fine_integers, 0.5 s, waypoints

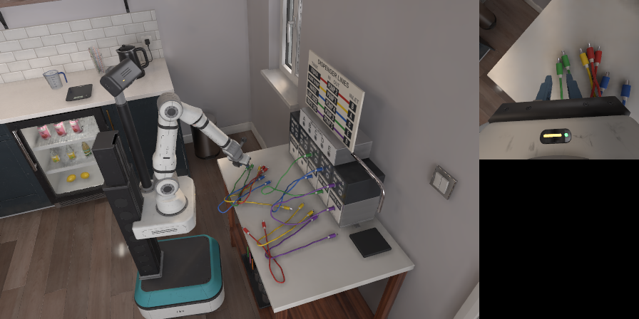R 456 153 835, 30 42 -86, 82 -58 0, 28. Base. Camera 334 -1244 1997, 6 78 -63, 99 -12 -6
45559,15350,83466,-24955,-12906,-6911,2837,0,0,0

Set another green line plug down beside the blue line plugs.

46593,17196,79622,-24872,-12929,-6966,2837,-13,-1,0
